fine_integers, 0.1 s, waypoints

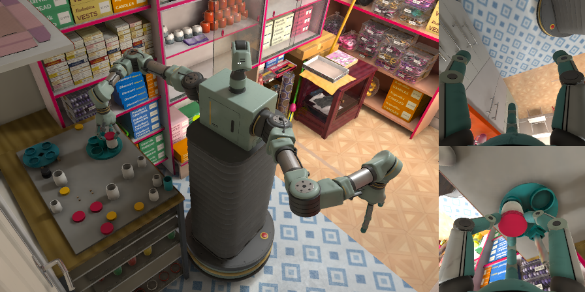R 344 -494 118, 0 0 -100, 31 -95 0, 43, tips 0 -28 145, 27 15 146, -25 14 145. L 49 607 244, 0 0 -100, 0 -100 0, 142, tips 0 82 147, 71 -41 147, -71 -41 147. Base. Camera 949 682 1270, -55 -45 -70, -66 76 3
34447,-49420,11774,-31017,-4931,-29,4269,0,-2820,14480,2669,1542,14574,-2525,1428,14520,4940,60713,24419,31404,-1,-30,14210,0,8202,14656,7110,-4105,14652,-7110,-4105,14652,0,0,0

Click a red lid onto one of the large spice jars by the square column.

34360,-49380,10550,-31009,-4923,-25,2823,0,-32,13112,-1077,-715,12090,1084,-595,12138,4908,60637,24461,31401,0,-15,14210,0,8202,14656,7110,-4105,14652,-7110,-4106,14652,-8,-14,3
